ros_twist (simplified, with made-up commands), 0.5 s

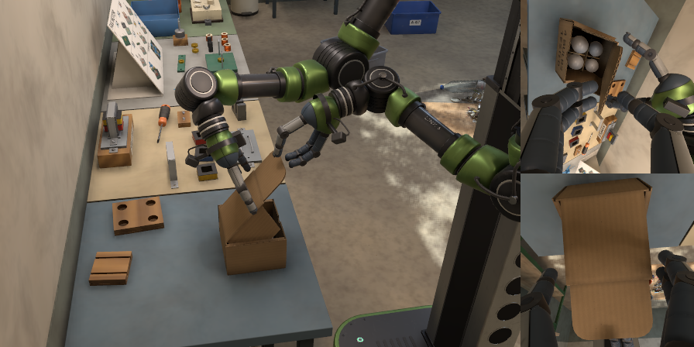R 523 -2 1007, -40 0 -92, 1 -100 0, 126, tips 0 -74 145, 12 72 147, -12 72 147. L 436 -6 1076, 64 0 -77, 75 22 63, 25, tips 0 22 145, 12 -20 147, -12 -20 147. Base. Camera 655 982 1734, -13 -81 -57, -99 17 -1

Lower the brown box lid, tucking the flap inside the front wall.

right_twist: {linear: {x: -0.018, y: 0.000, z: -0.043}, angular: {x: 0.00, y: -0.02, z: 0.01}}
right_gripper: {position: 0.126}
right_thumb: {thumb_x: 0.000, thumb_y: 0.000, thumb_z: 0.000}
right_index: {index_x: 0.000, index_y: 0.000, index_z: 0.000}
right_middle: {middle_x: 0.000, middle_y: 0.000, middle_z: 0.000}
left_twist: {linear: {x: 0.013, y: 0.001, z: -0.032}, angular: {x: 0.00, y: 0.00, z: 0.00}}
left_gripper: {position: 0.025}
left_thumb: {thumb_x: 0.000, thumb_y: 0.000, thumb_z: 0.000}
left_index: {index_x: 0.000, index_y: 0.000, index_z: 0.000}
left_middle: {middle_x: 0.000, middle_y: 0.000, middle_z: 0.000}
cmd_vel: {linear: {x: 0.000, y: 0.000}, angular: {z: 0.000}}
